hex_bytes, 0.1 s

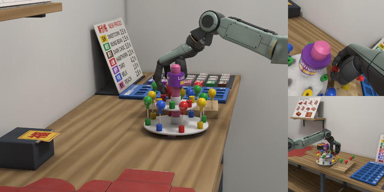R 81 363 1553, -6 100 1, -93 -6 37, 19, tips 20 38 147, 31 76 150, 8 77 149, -13 52 68. Base. Camera 1324, 0 24 97, 100 2 0

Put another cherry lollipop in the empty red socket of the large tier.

800800800800800800D3C8007F27F380081C80180D80F802800800800800800800
